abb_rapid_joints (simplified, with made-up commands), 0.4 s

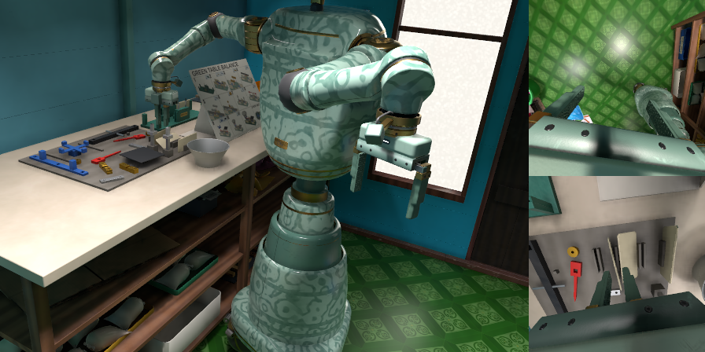R joints 89 103 -110 115 -123 78 -37, 271 -518 90, -1 -1 -100, -50 87 0, 21. L joints 87 2 71 88 47 139 39, 410 554 269, 0 0 -100, 0 -100 0, 110. Torso joints 351. Base. Camera 1044 972 603, -60 -70 -39, -77 63 7
T_ROB_R: MoveAbsJ [89.2,102.7,-110.2,115.1,-123.3,77.9,-37.1], v10, fine, tool0;
T_ROB_R: g_MoveTo 20.5;
T_ROB_L: MoveAbsJ [87.3,2.2,71.3,88.1,46.7,139.2,39.5], v10, fine, tool0;
T_ROB_L: g_MoveTo 110.0;
Set_torso [350.6];
Set_base [0.0,0.0,0.0];

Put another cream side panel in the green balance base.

T_ROB_R: MoveAbsJ [89.1,102.5,-110.9,114.1,-122.5,76.0,-37.2], v20, fine, tool0;
T_ROB_R: g_MoveTo 23.5;
